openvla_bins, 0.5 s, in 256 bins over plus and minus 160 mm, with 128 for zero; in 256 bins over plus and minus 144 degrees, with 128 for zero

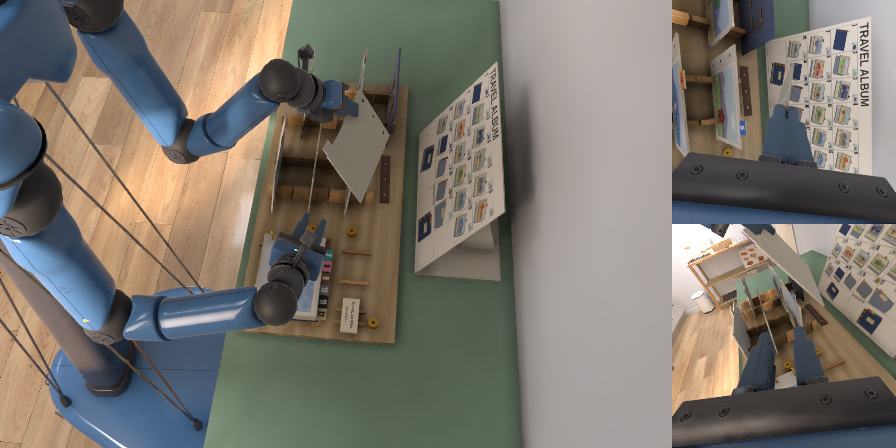R -45 2 1407, 27 -61 75, 94 32 -7, 24. L 31 -236 1490, 60 11 79, 80 -6 -60, 2. Base. Camera 1399, 0 -57 -82

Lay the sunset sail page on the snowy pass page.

135 70 118 122 153 112 65 128 128 128 128 128 128 1 128 128 128
